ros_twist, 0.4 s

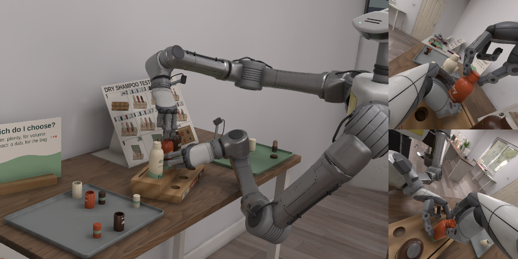R 680 -22 1004, 1 1 -100, -52 86 0, 18, tips 16 33 134, 26 68 135, 6 66 135, -11 46 60. L 672 -19 926, 91 -17 -38, -19 -98 0, 38, tips 14 -22 134, 27 -76 135, 7 -77 135, -11 -46 60. Base. Camera 213 1503 1497, 23 -93 -28, -96 -26 7

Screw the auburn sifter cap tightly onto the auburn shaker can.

right_twist: {linear: {x: -0.001, y: -0.005, z: -0.002}, angular: {x: 0.00, y: 0.00, z: -1.75}}
right_gripper: {position: 0.004}
right_thumb: {thumb_x: -0.002, thumb_y: 0.002, thumb_z: -0.001}
right_index: {index_x: 0.000, index_y: 0.000, index_z: 0.000}
right_middle: {middle_x: 0.000, middle_y: 0.000, middle_z: 0.000}
right_ring: {ring_x: 0.000, ring_y: 0.000, ring_z: 0.000}
left_twist: {linear: {x: 0.000, y: -0.001, z: 0.000}, angular: {x: 0.00, y: 0.00, z: 0.00}}
left_gripper: {position: 0.023}
left_thumb: {thumb_x: 0.000, thumb_y: 0.000, thumb_z: 0.000}
left_index: {index_x: 0.000, index_y: 0.000, index_z: 0.000}
left_middle: {middle_x: 0.000, middle_y: 0.000, middle_z: 0.000}
left_ring: {ring_x: 0.000, ring_y: 0.000, ring_z: 0.000}
cmd_vel: {linear: {x: 0.000, y: 0.000}, angular: {z: 0.000}}
